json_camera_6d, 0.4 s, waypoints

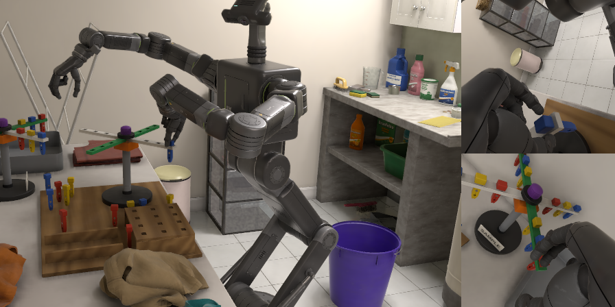R -594 -215 1968, -4 95 30, -85 13 -51, 44, tips 15 18 124, 24 76 126, 6 76 125, -10 40 66, -22 39 60. L -190 -41 1723, -29 86 41, -36 30 -88, 15, tips 16 -25 125, 16 -68 126, 7 -43 68, -10 -42 59, -22 -41 53. Base. Camera 1542, 4 -95 -30
{"right": {"position": [-0.594, -0.215, 1.968], "rotation": [0.523, 0.278, -0.806, -0.852, 0.129, -0.508], "gripper": 0.044, "thumb": [0.015, 0.018, 0.124], "index": [0.024, 0.076, 0.126], "middle": [0.006, 0.076, 0.125], "ring": [-0.010, 0.040, 0.066], "little": [-0.022, 0.039, 0.060]}, "left": {"position": [-0.190, -0.041, 1.723], "rotation": [0.887, 0.403, -0.227, -0.363, 0.303, -0.881], "gripper": 0.015, "thumb": [0.016, -0.025, 0.125], "index": [0.016, -0.068, 0.126], "middle": [0.007, -0.043, 0.068], "ring": [-0.010, -0.042, 0.059], "little": [-0.022, -0.041, 0.053]}, "base": [0.000, 0.000, 0.000]}

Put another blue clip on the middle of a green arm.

{"right": {"position": [-0.594, -0.215, 1.968], "rotation": [0.523, 0.278, -0.806, -0.852, 0.129, -0.508], "gripper": 0.044, "thumb": [0.015, 0.017, 0.125], "index": [0.024, 0.077, 0.126], "middle": [0.006, 0.077, 0.125], "ring": [-0.010, 0.040, 0.066], "little": [-0.021, 0.039, 0.059]}, "left": {"position": [-0.190, -0.044, 1.722], "rotation": [0.886, 0.403, -0.228, -0.364, 0.303, -0.881], "gripper": 0.015, "thumb": [0.015, -0.025, 0.125], "index": [0.016, -0.068, 0.126], "middle": [0.007, -0.043, 0.073], "ring": [-0.010, -0.042, 0.064], "little": [-0.022, -0.040, 0.058]}, "base": [0.000, 0.000, 0.000]}
